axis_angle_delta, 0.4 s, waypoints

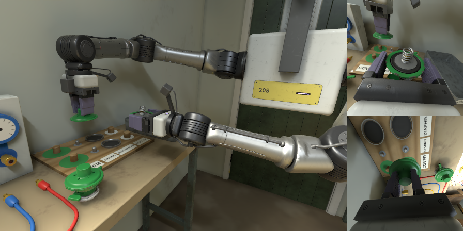R 554 -507 160, 0 1 -100, -5 100 1, 28. L 457 -355 140, 5 -100 0, -100 -5 0, 78. Base. Camera 842 -6 294, -82 -51 -27, -53 84 4

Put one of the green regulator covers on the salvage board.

right position: 5.0 -7.8 -6.7; rotation: -0.79 -0.61 0.09 0.4; gripper: 0.1
left position: 0.0 0.0 0.1; rotation: -0.75 -0.29 -0.59 0.1; gripper: 6.8
